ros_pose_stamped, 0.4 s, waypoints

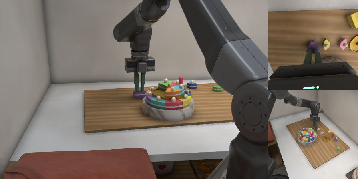R 617 -333 54, 0 0 -100, -65 -76 0, 11. Base. Camera -46 599 462, 56 -76 -34, -80 -59 0
pose: {position: {x: 0.6169, y: -0.3330, z: 0.0537}, orientation: {x: -0.937, y: 0.349, z: 0.000, w: 0.001}}
gripper: {position: 0.0108}
base: {forward: 0.0000, left: 0.0000, turn_left: 0.000}

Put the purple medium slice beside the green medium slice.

pose: {position: {x: 0.5986, y: -0.3249, z: 0.1030}, orientation: {x: -0.859, y: 0.512, z: 0.000, w: 0.002}}
gripper: {position: 0.0000}
base: {forward: -0.0001, left: -0.0001, turn_left: 0.000}
